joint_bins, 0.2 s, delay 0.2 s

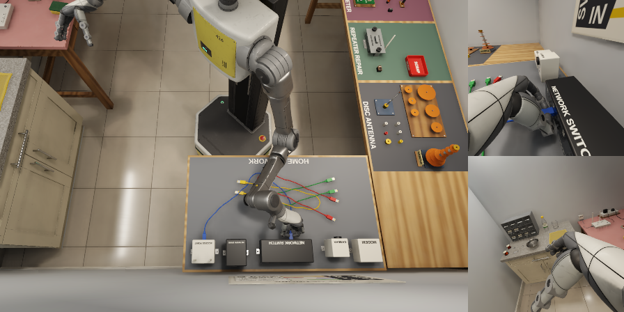R joints -36 109 60 134 -113 70 -40, 490 -340 435, 65 42 -63, 48 -87 -8, 104, tips 9 -10 133, 25 112 135, 7 113 135, -11 113 131. L joints -3 23 20 101 -24 -99 124, 373 693 35, 37 40 -84, 75 -66 2, 0, tips 18 -39 122, 20 -64 123, 7 -49 68, -11 -46 60. Torso joints 732. Base. Camera 614 568 1277, -25 -22 -94, -71 71 2

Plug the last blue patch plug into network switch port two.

128 127 128 128 128 128 127 255 128 128 128 128 128 128 128 128 128 128 128 128 126 126 128 133 127 126 127 1 128 128 128 129 128 128 128 128 128 128 128 128 128 128 128 128
